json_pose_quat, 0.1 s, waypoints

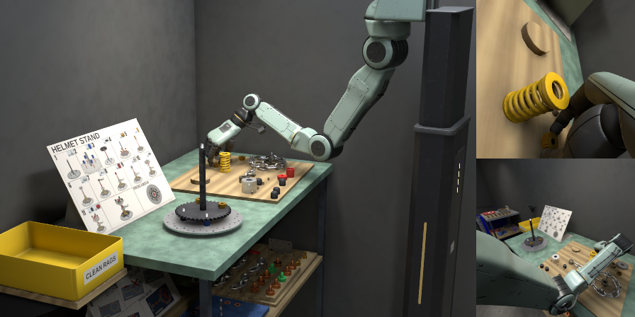R 716 1 32, 32 -11 -94, 41 91 4, 11, tips 19 35 149, 20 78 150, 8 52 89, -13 48 80. Camera -607 2163 763, 48 -84 -27, -87 -49 0
{"arm": {"position": [0.716, 0.001, 0.032], "rotation": [0.173, 0.210, 0.962, -0.019], "gripper": 0.011, "thumb": [0.019, 0.035, 0.149], "index": [0.020, 0.078, 0.150], "middle": [0.008, 0.052, 0.089], "ring": [-0.013, 0.048, 0.080]}}

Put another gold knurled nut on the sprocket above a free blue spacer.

{"arm": {"position": [0.715, 0.001, 0.032], "rotation": [0.172, 0.211, 0.962, -0.018], "gripper": 0.000, "thumb": [0.020, 0.043, 0.147], "index": [0.021, 0.070, 0.148], "middle": [0.008, 0.052, 0.087], "ring": [-0.013, 0.048, 0.078]}}
